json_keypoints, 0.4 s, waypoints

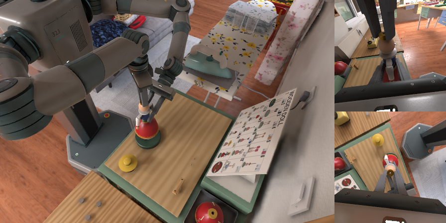R 517 -97 1067, 1 1 -100, -74 67 0, 24. L 515 -99 955, -15 -86 -49, -99 17 0, 38. Base. Camera 801 -530 1664, -24 56 -80, 92 40 1
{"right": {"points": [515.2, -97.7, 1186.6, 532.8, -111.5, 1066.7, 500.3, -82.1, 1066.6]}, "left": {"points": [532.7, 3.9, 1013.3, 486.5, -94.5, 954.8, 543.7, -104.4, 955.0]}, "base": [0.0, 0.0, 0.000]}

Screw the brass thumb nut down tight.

{"right": {"points": [513.8, -98.5, 1185.8, 508.6, -115.6, 1065.9, 518.5, -82.8, 1065.7]}, "left": {"points": [532.6, 4.3, 1009.7, 490.8, -94.2, 950.1, 539.0, -102.5, 950.1]}, "base": [-0.1, 0.0, 0.000]}
